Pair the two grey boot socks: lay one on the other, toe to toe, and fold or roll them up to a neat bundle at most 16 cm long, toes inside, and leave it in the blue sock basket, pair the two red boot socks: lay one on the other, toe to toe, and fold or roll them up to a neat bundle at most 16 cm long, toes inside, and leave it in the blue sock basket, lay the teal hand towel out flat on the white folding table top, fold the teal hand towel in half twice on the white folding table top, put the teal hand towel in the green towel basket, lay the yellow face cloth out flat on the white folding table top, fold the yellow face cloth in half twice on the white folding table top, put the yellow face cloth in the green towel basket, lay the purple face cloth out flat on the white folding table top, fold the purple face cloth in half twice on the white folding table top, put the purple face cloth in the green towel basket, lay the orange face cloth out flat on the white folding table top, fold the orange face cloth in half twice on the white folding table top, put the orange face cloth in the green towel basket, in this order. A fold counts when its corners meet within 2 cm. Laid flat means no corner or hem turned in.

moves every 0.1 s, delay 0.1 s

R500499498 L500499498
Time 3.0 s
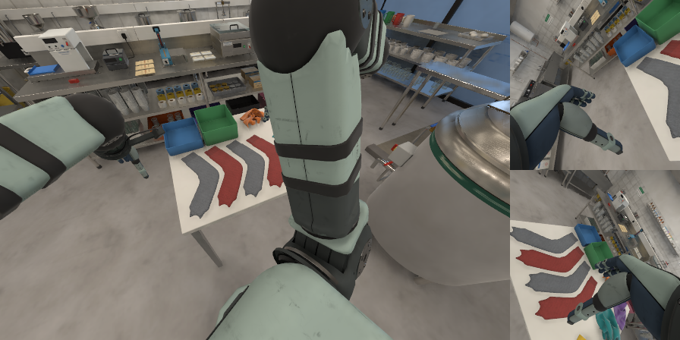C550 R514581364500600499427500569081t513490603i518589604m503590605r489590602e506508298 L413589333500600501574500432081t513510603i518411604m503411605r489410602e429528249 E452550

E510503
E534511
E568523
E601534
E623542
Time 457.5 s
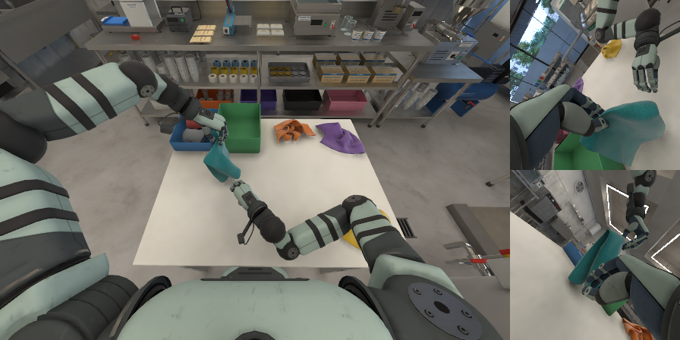C556 R478639322464577553457436563008t513529604i518549606m503550605r489550602e569618295 L466604351507600500400507501005t512476605i518458605m503459606r490461603e402547297 E500556

hold
hold
hold
hold
hold
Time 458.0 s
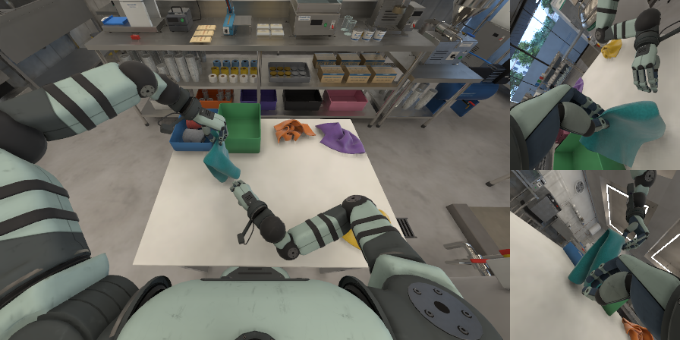C556 R478639322464577553457436563008t513529604i518549606m503550605r489550602e569618295 L466604351507600500400507501005t512476605i518458605m503459606r490461603e402547297 E500556

L501499499
R502499500 L502499500 B499501500
R503499501 L503499501 B498502500
R503499502 L504500502 B497503500
R504499502 L505499503 B496504500
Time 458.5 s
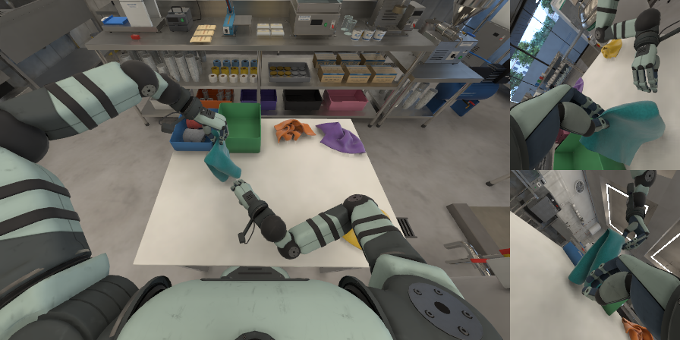C556 R479639322464577553457436563008t513529604i518549606m503550605r489550602e570617295 L467604352507600500400507501005t512476605i518458605m503459606r490461603e402547297 E500556

R506500504 L506499504 B495506500
R507499505 L506499504 B494507500
R507499506 L507500506 B493507500
R508499506 L508500507 B492508500
R509500507 L510499507 B491509500
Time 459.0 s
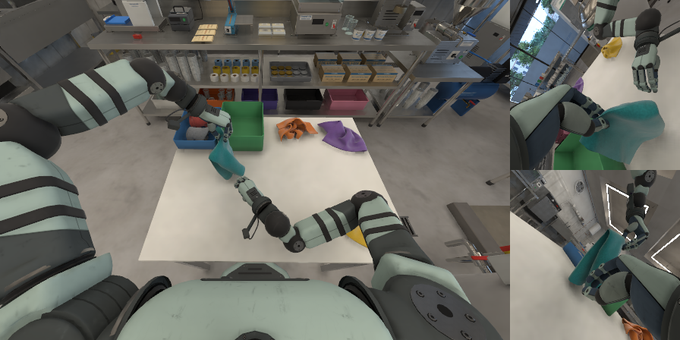C556 R482639326464577553457436563008t513529604i518549606m503550605r489550602e574613297 L470604355507600500400507501005t512476605i518458605m503459606r490461603e406547300 E500556

R510499508 L510499508 B490510500
R510499509 L510499509 B490510500
R511499509 L511499509 B490511500
R512500510 L512499510 B489512500
R512500510 L512500510 B489512500
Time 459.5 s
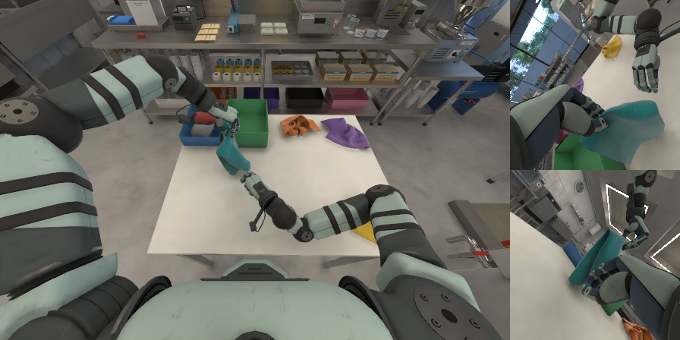C556 R488639331464577553457436563008t513529604i518549606m503550605r489550602e581607298 L475604360507600500400507502005t512476605i518458605m503459606r490461603e413547304 E500556

R512499511 L512500510 B488512500
R512499510 L512499510 B488512500
R512499510 L513499510 B488513500
R512499511e513489496 L513499511 B488513500
R511500511 L511499510 B489512500
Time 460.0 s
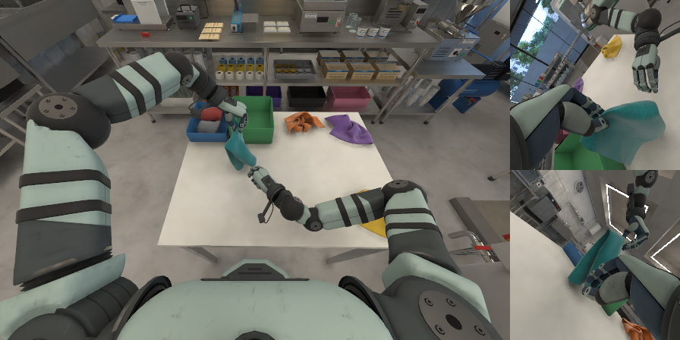C556 R494639337464577553457436563008t513529604i518549606m503550605r489550602e588600297 L482604366507600500400507502005t512476605i518458605m503459606r490461603e423548308 E500556

R512500511 L511500510 B489512500
R511500509 L511499510 B489511500
R510499509 L511499510 B489511500
R510498509 L510499508 B490511500
R510499508 L510499507 B491510499
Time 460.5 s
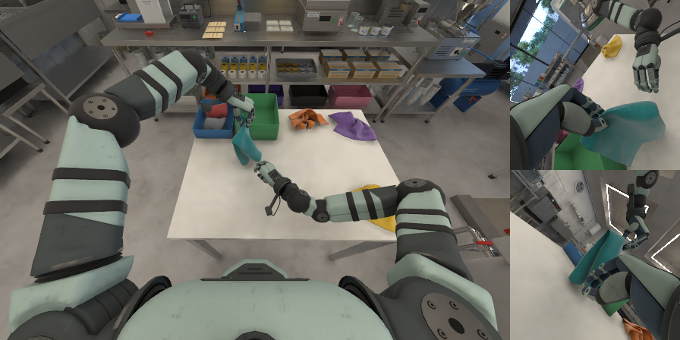C556 R500639343464577553457436563008t513529604i518549606m503550605r489550602e593595295 L488604372507600500400507502005t512476605i518458605m503459606r490461603e434550310 E500556

R508500508 L508500507 B491509500
R508500507 L508500506 B492508500
R507499506 L507499505e521510503 B493507500
R505499505 L505499504e520510502 B494506500
R505500504 L505500503 B495505500
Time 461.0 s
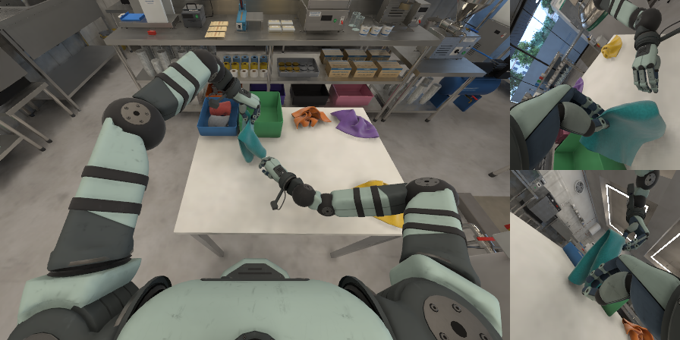C556 R504639347464577553457436563008t513529604i518549606m503550605r489550602e596592294 L492604377507600500400507501005t512476605i518458605m503459606r490461603e443553312 E500556

R504499503 L503499502 B496504500
L502499501 B497503500
R501499500 L501499500500499500500 B498502500
hold
hold
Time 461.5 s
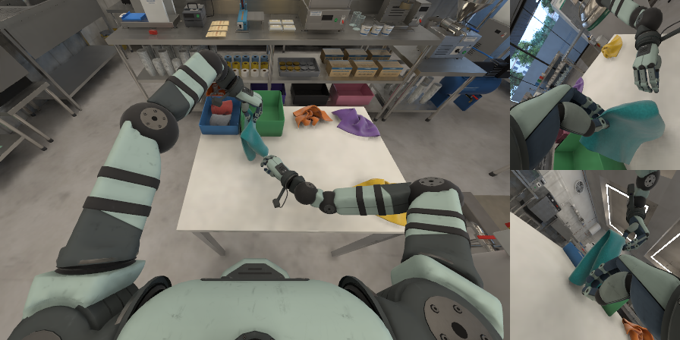C556 R506639349464577553457436564008t513529604i518549606m503550605r489550602e596591293 L494604378507600500400507501005t512476605i518458605m503459606r490461603e448556312 E500556

hold
hold
hold
hold
hold
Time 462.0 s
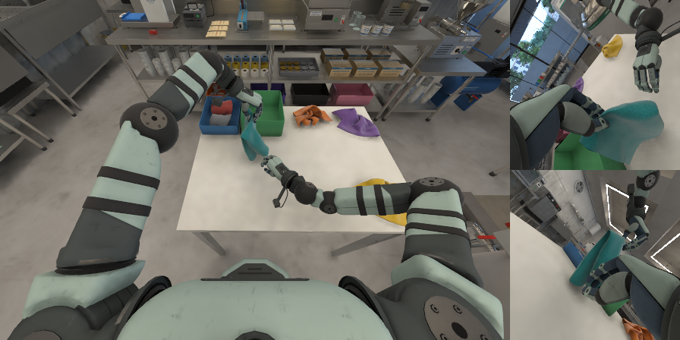C556 R506639348464577553457436564008t513529604i518549606m503550605r489550602e596590293 L494604378507600500400507501005t512476605i518458605m503459606r490461603e448556312 E500556

hold
hold
hold
hold
hold
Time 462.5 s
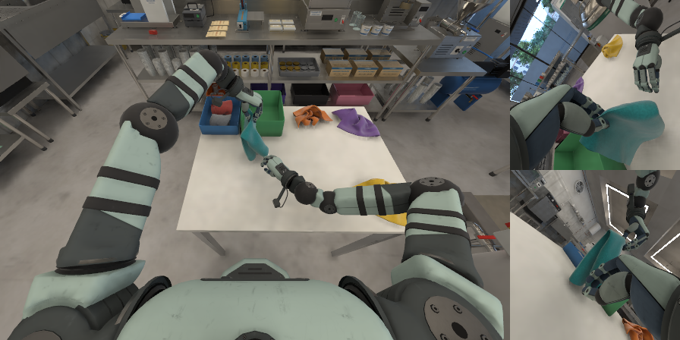C556 R506639348464577553457436564008t513529604i518549606m503550605r489550602e596590293 L494604378507600500400507501005t512476605i518458605m503459606r490461603e448555312 E500556

R500500497500501500500 L498501496
R500500495500503500500 L496503493500500499500
R500501492500505500500 L494506490
R500501489500507500500 L493508487500500498500
R500502490501509500500 L496509486500500498500
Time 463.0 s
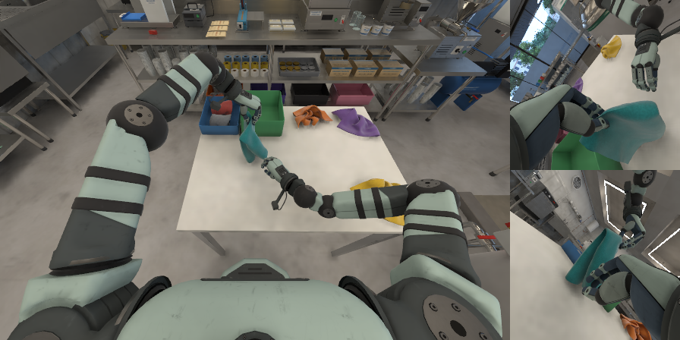C556 R506639346467577555461436566008t513529604i518549606m503550605r489550602e596592293 L492606376508600500400508501005t512476605i518458605m503459606r490461603e443554312 E500556

R500503491501509500500 L500507487500500498500
R501504494500507500500 L506505490500500498500
R502504496500506500500 L512503492500500498500
R502503497500506500500 L518502495
R502503497500505500500 L522502497500501499500
